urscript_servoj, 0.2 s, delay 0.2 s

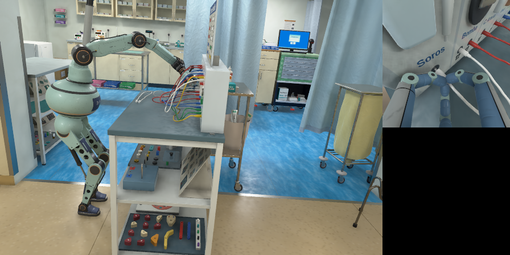R joints -27 60 57 -71 62 -129, 709 155 930, 57 -61 -55, -82 -43 -37, 2, tips 0 -8 129, 9 2 134, -9 2 134. Torso joints 274. Base. Camera 667 -1878 1336, 2 94 -33, 100 1 7
servoj([-0.4798, 1.0519, 0.9869, -1.2407, 1.0895, -2.2577])
rq_move(252)
set_thumb([0.000, -0.008, 0.129])
set_index([0.009, 0.002, 0.134])
set_middle([-0.009, 0.002, 0.134])
set_torso([0.274])
set_base([0.000, 0.000, 0.0000])

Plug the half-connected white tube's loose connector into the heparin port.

servoj([-0.4767, 1.0456, 1.0175, -1.2924, 1.0568, -2.2090])
rq_move(255)
set_thumb([0.000, -0.004, 0.127])
set_index([-0.006, -0.004, 0.122])
set_middle([0.006, -0.003, 0.122])
set_base([0.000, 0.000, -0.0001])
